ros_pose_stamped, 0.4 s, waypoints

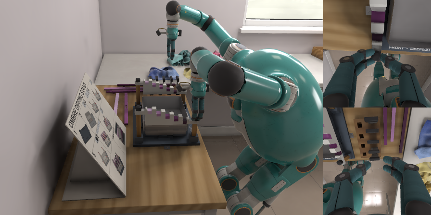R 394 -350 229, 0 0 -100, 1 -100 0, 27, tips 0 -23 145, 12 21 147, -12 21 147. L 344 120 123, 1 4 -100, 1 -100 -4, 10, tips 0 14 144, 12 -14 146, -12 -12 146. Base. Camera 562 1111 648, -8 -89 -44, -100 7 3
right_pose: {position: {x: 0.3945, y: -0.3502, z: 0.2285}, orientation: {x: 1.000, y: 0.003, z: -0.002, w: 0.002}}
right_gripper: {position: 0.0269}
right_thumb: {thumb_x: 0.0000, thumb_y: -0.0227, thumb_z: 0.1451}
right_index: {index_x: 0.0115, index_y: 0.0215, index_z: 0.1465}
right_middle: {middle_x: -0.0115, middle_y: 0.0211, middle_z: 0.1466}
left_pose: {position: {x: 0.3445, y: 0.1201, z: 0.1231}, orientation: {x: -1.000, y: -0.005, z: -0.003, w: 0.021}}
left_gripper: {position: 0.0099}
left_thumb: {thumb_x: 0.0000, thumb_y: 0.0142, thumb_z: 0.1442}
left_index: {index_x: 0.0115, index_y: -0.0135, index_z: 0.1457}
left_middle: {middle_x: -0.0115, middle_y: -0.0120, middle_z: 0.1455}
base: {forward: 0.0000, left: 0.0000, turn_left: 0.000}

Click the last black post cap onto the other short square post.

right_pose: {position: {x: 0.3944, y: -0.3503, z: 0.2282}, orientation: {x: 1.000, y: 0.003, z: -0.002, w: 0.002}}
right_gripper: {position: 0.0272}
right_thumb: {thumb_x: 0.0000, thumb_y: -0.0221, thumb_z: 0.1451}
right_index: {index_x: 0.0115, index_y: 0.0209, index_z: 0.1466}
right_middle: {middle_x: -0.0115, middle_y: 0.0206, middle_z: 0.1462}
left_pose: {position: {x: 0.3445, y: 0.1202, z: 0.1199}, orientation: {x: -1.000, y: -0.005, z: -0.004, w: 0.020}}
left_gripper: {position: 0.0113}
left_thumb: {thumb_x: 0.0000, thumb_y: 0.0161, thumb_z: 0.1443}
left_index: {index_x: 0.0115, index_y: -0.0151, index_z: 0.1459}
left_middle: {middle_x: -0.0115, middle_y: -0.0136, middle_z: 0.1455}
base: {forward: 0.0002, left: 0.0001, turn_left: 0.000}
